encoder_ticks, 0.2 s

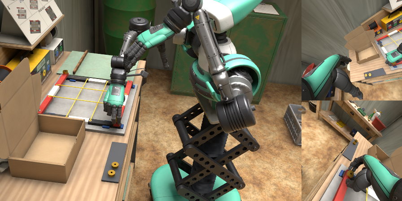R joints 99 20 -94 94 90 -50 -1, 469 116 920, 1 -1 -100, 26 97 -1, 30, tips 15 25 124, 24 69 125, 6 70 125, -10 40 66, -22 39 59. L joints 116 67 -48 104 88 -114 34, 412 323 1268, 0 0 -100, -100 0 0, 96, tips 15 12 123, 21 -106 124, 4 -106 125, -13 -107 122, -28 -104 102. Torso joints 221. Base. Camera 589 1151 1701, -20 -81 -55, -98 18 9
3179,2275,977,3121,3075,1483,2035,30,15,25,124,24,69,125,6,70,125,-10,40,66,-22,39,59,3362,2807,1503,3231,3046,747,2435,96,15,12,123,21,-106,124,4,-106,125,-13,-107,122,-28,-104,102,221,0,0,2048

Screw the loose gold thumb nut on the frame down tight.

3107,2230,1070,2997,3228,1360,1645,30,14,25,124,24,70,125,6,69,125,-10,40,66,-21,39,59,3364,2806,1503,3229,3046,745,2434,96,15,12,123,21,-106,124,4,-106,125,-13,-107,122,-28,-104,102,220,0,0,2048
